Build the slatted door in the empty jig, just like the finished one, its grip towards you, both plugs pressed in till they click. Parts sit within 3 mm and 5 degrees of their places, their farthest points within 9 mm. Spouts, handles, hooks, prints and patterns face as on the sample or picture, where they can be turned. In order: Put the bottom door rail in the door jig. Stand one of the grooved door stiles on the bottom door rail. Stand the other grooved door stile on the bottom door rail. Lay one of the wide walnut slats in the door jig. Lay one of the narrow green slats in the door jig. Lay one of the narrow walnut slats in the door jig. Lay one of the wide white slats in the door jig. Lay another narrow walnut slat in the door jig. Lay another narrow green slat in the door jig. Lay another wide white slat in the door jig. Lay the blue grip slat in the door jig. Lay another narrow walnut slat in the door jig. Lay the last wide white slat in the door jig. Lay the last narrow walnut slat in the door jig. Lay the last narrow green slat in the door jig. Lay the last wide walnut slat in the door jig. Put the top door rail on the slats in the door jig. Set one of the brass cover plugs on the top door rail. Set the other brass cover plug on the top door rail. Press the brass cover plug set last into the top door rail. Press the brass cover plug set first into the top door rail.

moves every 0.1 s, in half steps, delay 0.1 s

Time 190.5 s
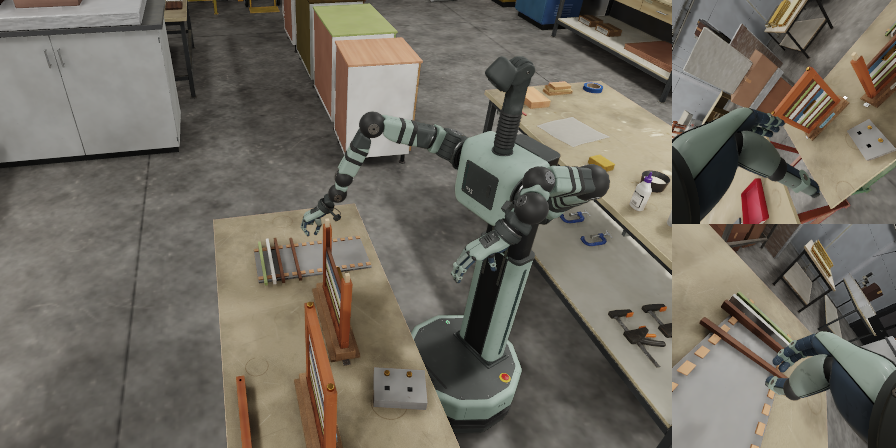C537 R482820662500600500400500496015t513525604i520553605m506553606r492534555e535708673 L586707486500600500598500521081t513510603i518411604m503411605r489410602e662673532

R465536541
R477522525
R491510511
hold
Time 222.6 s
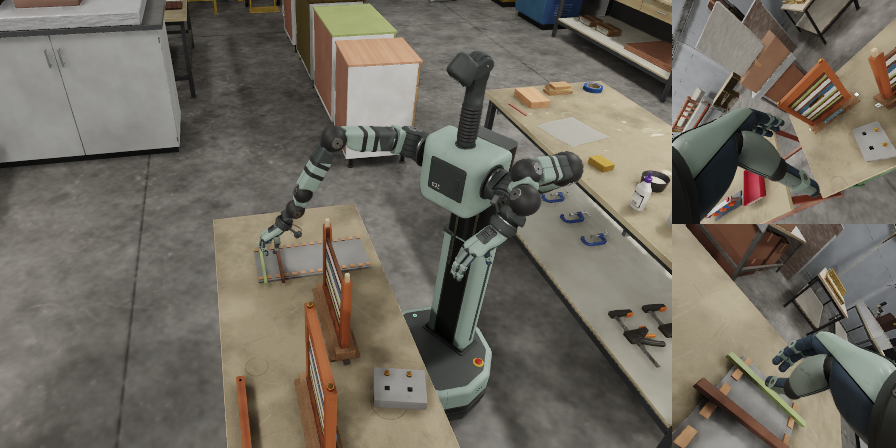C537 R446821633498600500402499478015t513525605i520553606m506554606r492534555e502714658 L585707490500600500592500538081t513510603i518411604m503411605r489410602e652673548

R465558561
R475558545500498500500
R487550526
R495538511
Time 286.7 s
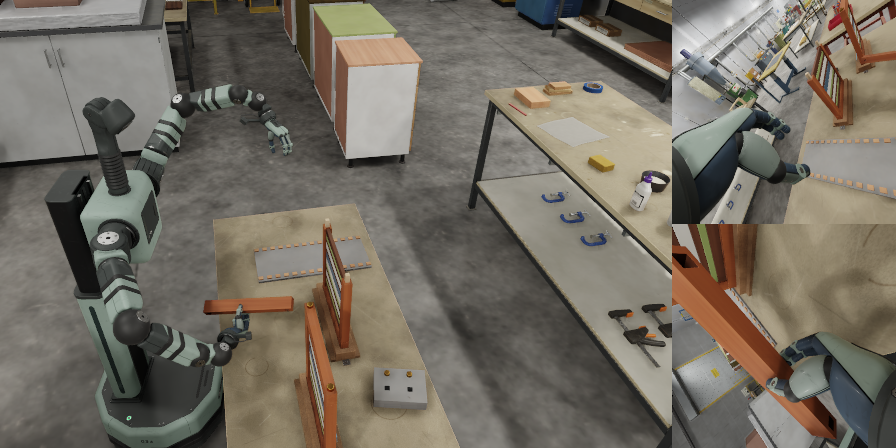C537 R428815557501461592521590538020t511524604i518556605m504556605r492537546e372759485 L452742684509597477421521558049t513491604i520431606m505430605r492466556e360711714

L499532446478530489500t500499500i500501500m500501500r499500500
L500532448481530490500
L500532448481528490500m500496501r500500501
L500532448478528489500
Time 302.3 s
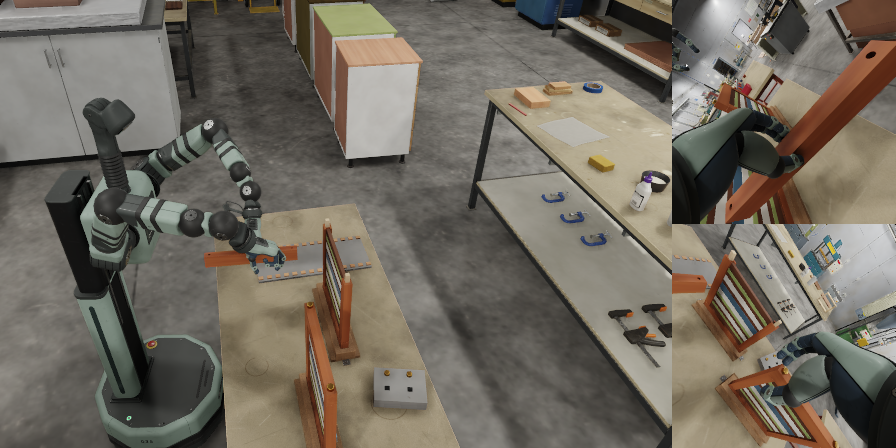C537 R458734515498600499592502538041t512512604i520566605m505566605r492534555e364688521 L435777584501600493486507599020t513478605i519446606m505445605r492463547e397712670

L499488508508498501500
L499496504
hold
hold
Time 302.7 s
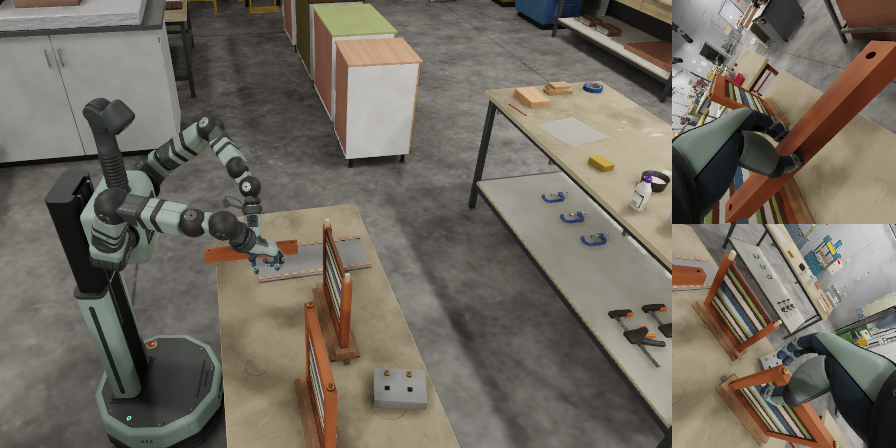C537 R458734515498600499592502538041t512512604i520566605m505566605r492534555e364688521 L436775585499600500483500599020t513478604i519446606m505445605r492463547e395709667

hold
hold
hold
hold
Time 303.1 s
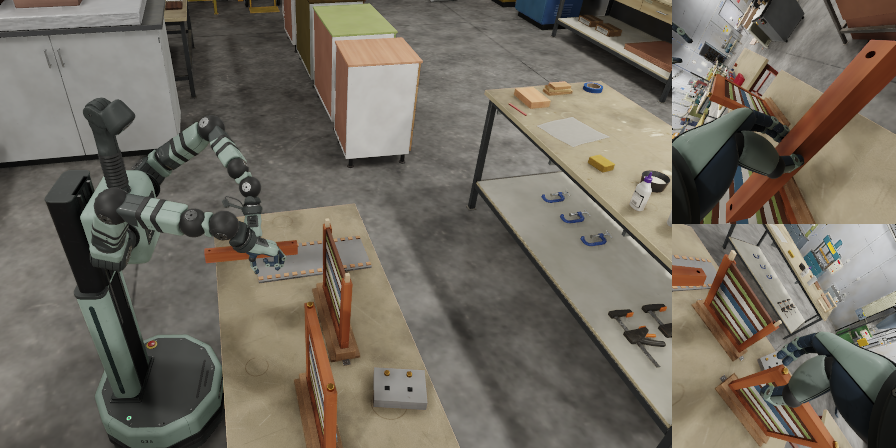C537 R458734515498600499592502538041t512512604i520566605m505566605r492534555e364688521 L436775585499600500483500599020t513478605i519446606m505445605r492463547e395709667

hold
L502494514500492500500
L507486527500484500500
L516478544500476498500
L521476556500470498500
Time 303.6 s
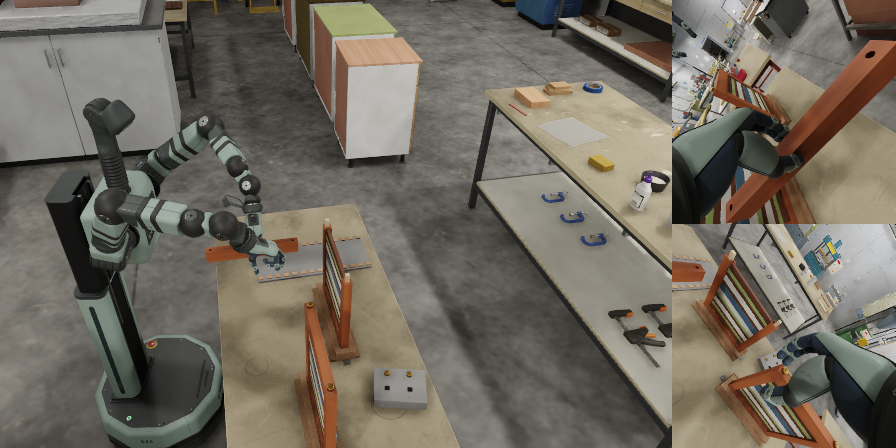C537 R458734515498600499592502538041t512512604i520566605m505566605r492534555e364688521 L436774587499600500479500598020t513478605i519446606m505445605r492463547e394708669

L522474564500466500500
L522472564500464500500
L524472564500462500500
L524474564500462500500
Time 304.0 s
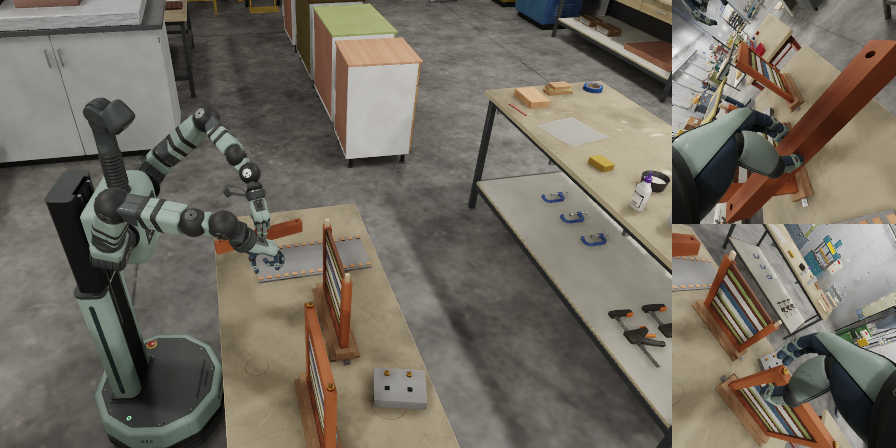C537 R458734515498600499592502538041t512512604i520566605m505566605r492534555e364688521 L441769599500600500457500590020t513478605i519446606m505445605r492463547e389705677

L524474562500464500500
L522472564502464500500e485494524
L522472564502464498500e485496522
L524474564500464498500e482492516
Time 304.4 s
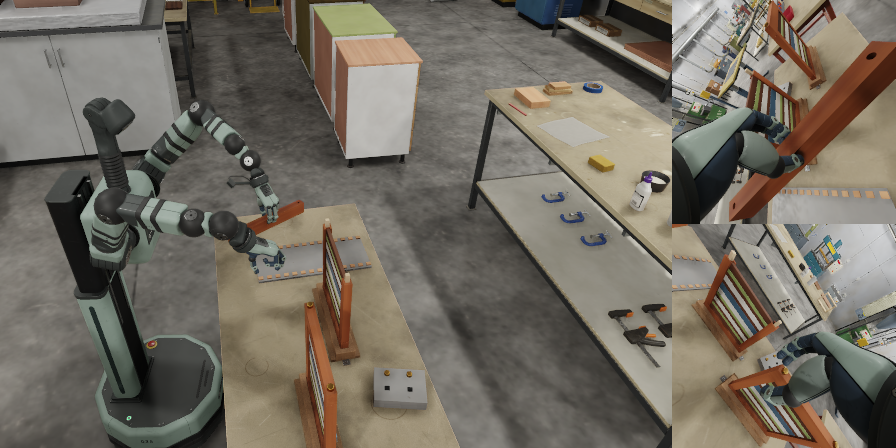C537 R458734515498600499592502538041t512512604i520566605m505566605r492534555e364688521 L447763614499600500431500572020t513478605i519446606m506445605r492463547e385703684

L524474564500464500500e483490510
L522472564500464500500e487490508
L522472562502464500500
L522474562502464500500t502471489i499515495
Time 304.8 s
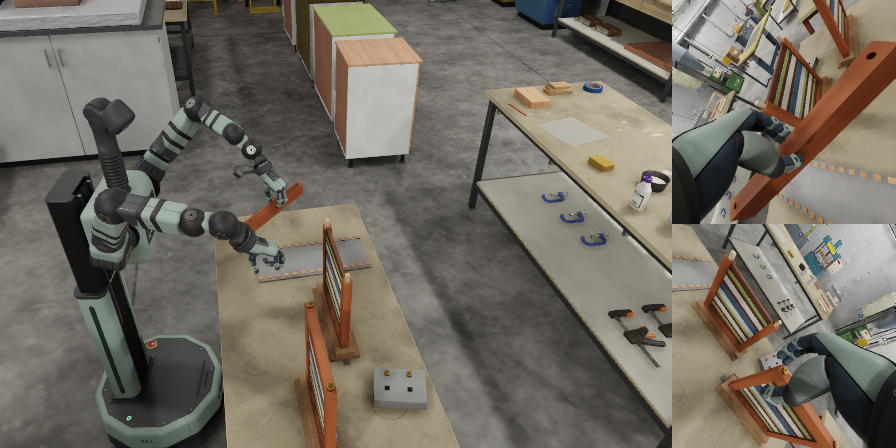C537 R458734515498600499592502538041t512512604i520566605m505566605r492534555e364688521 L453758628500600500414500550020t513478605i519446606m506445605r492463547e380701687

L524474562500464498500
L524474562500464498500
L522472562500464500500
L522472562502464500500
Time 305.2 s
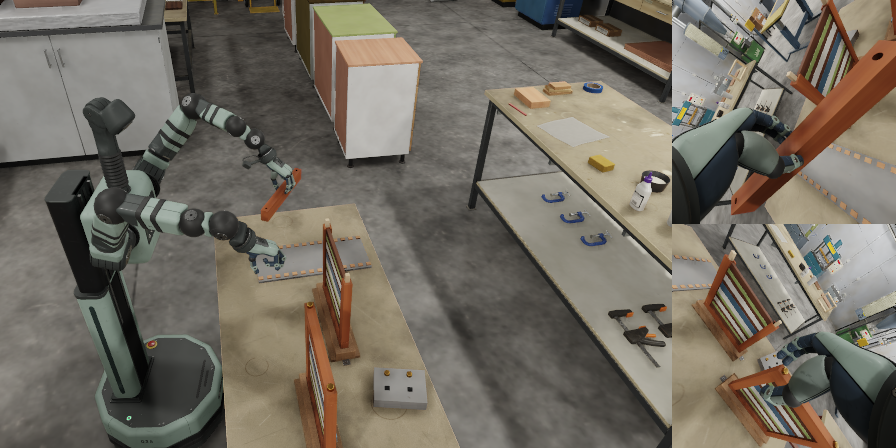C537 R458734515498600499592502538041t512512604i520566605m505566605r492534555e364688521 L458753642500600500403500524020t512478605i521446606m506445605r492463547e378698688

L522472562502464500500
L522474562500464500500
L524474562500464498500t505471488i497514495
L524472562502464498500
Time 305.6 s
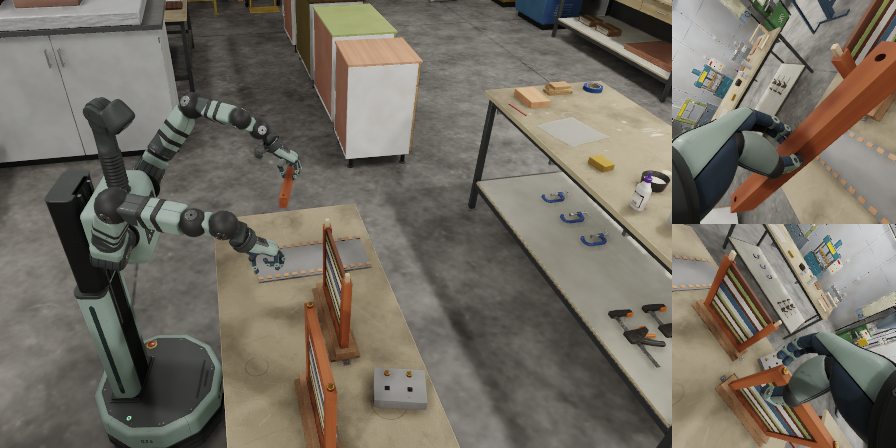C537 R458734515498600499592502538041t512512604i520566605m505566605r492534555e364688521 L463747656500600500400500496020t512478604i521446606m506445605r492463547e377697685

L522474560502466500500
L519476552500470500500
L513482541500476500500
L507488527502484500500
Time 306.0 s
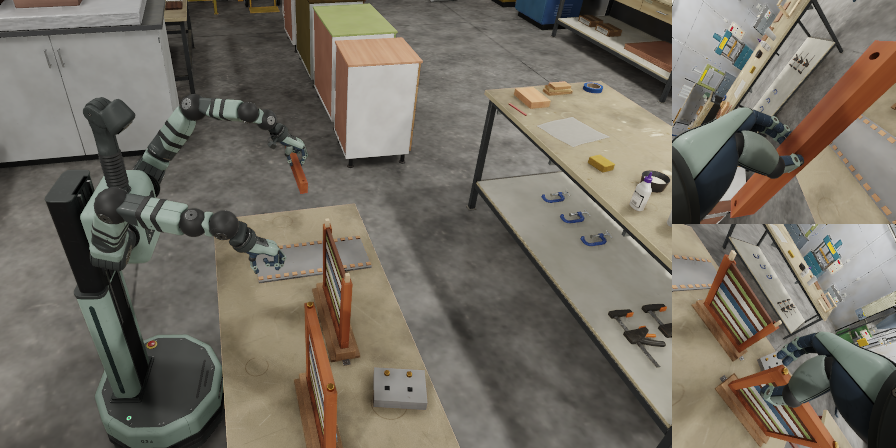C537 R458734515498600499592502538041t512512604i520566605m505566605r492534555e364688521 L469742669500600500404500471020t513478604i520446606m506445605r492463547e380696679

L502492514502492500500
hold
hold
L496498500500500498500
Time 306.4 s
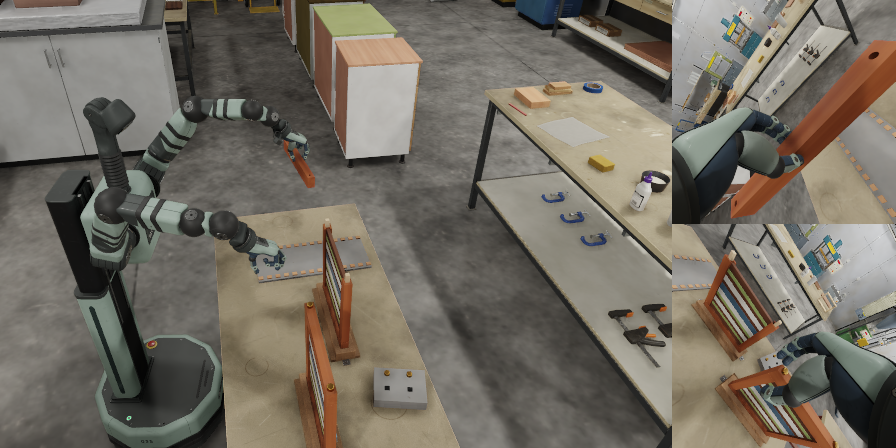C537 R458734515498600499592502538041t512512604i520566605m505566605r492534555e364688521 L470740672500600500407500464020t513478604i520446606m506445605r492463547e381696677

hold
L496498502
B500499499
B503494492
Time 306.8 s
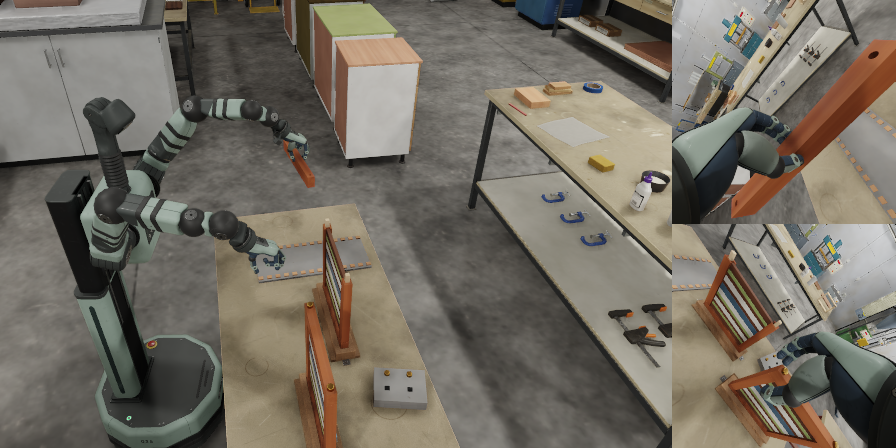C537 R458734515498600499592502538041t512512604i520566605m505566605r492534555e364688521 L470741673500600500407500463020t513478604i520446606m506445605r492463547e381696677

B508485478
B514475463
B518465449
B521458440
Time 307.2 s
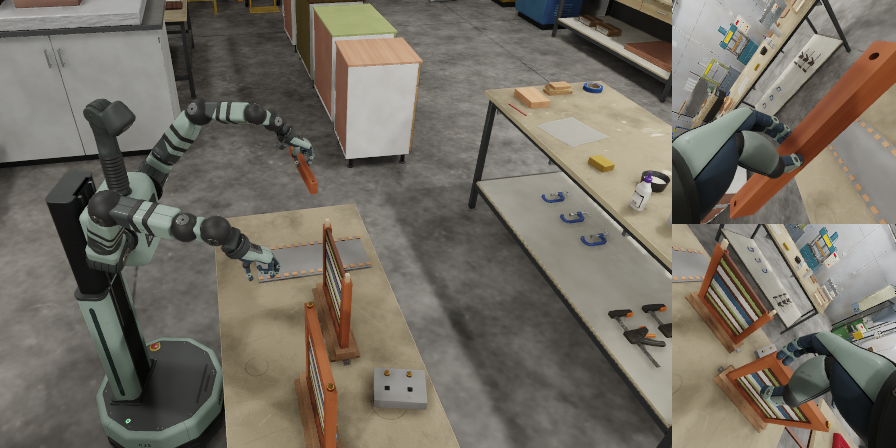C537 R454732503499600498595502532041t512512604i520566605m505566605r492534555e363688512 L477741659501600499405500469020t513478604i520446606m506445605r492463547e389696667

B523454433
B524452431
L491494507 B523453432
B521456437
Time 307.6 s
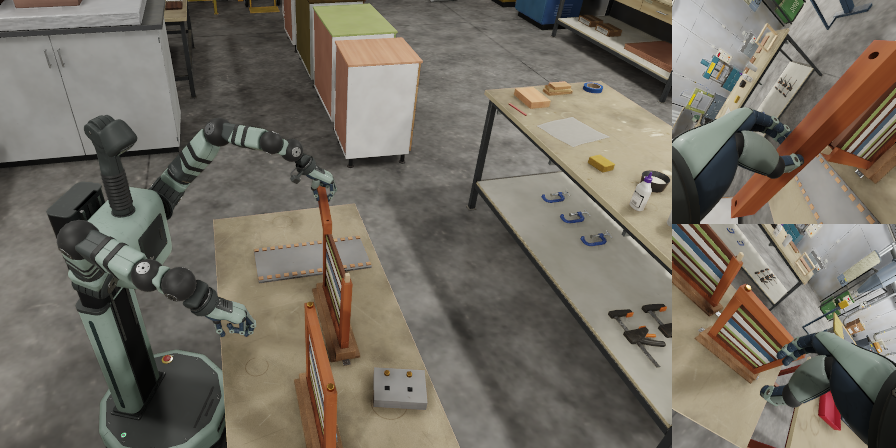C537 R442734455498600500599502513041t512512604i520566605m505566605r492534555e353688485 L495741603500600500401500489020t513478604i520446606m506445605r492463547e410696632

B519462445
B515471457
B510480470
B505490485
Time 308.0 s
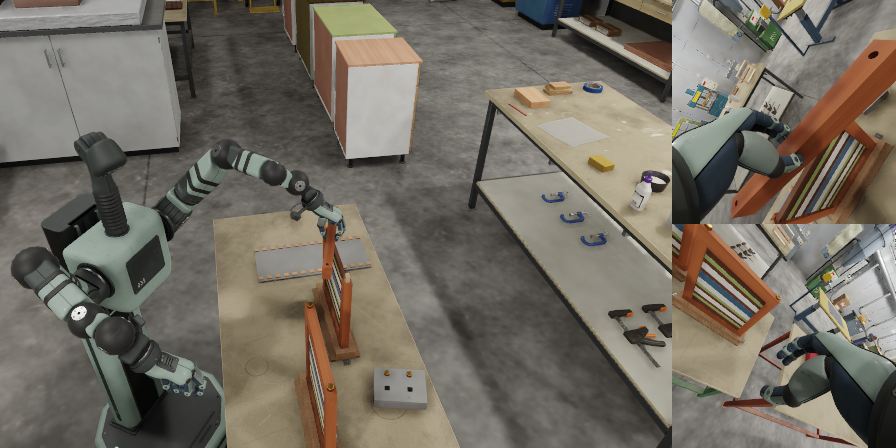C537 R423734418498600500600502496041t512512604i520566605m505566605r492534555e341688464 L501740555501600501400500506020t513478604i520446606m506445605r492463547e422696599

hold
hold
hold
Lt505472489
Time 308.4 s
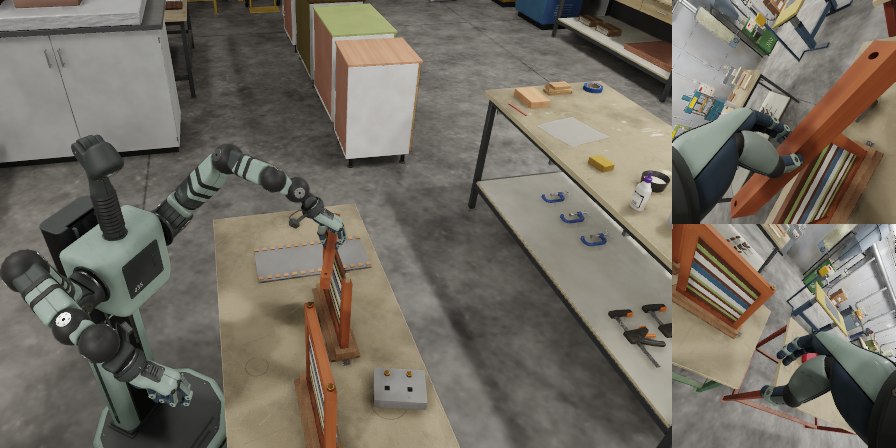C537 R420733415498600499600502493041t512512604i520566605m505566605r492534555e339688462 L501740551501600500400501509020t513478604i520446606m506445605r492463547e423696594

hold
hold
hold
hold
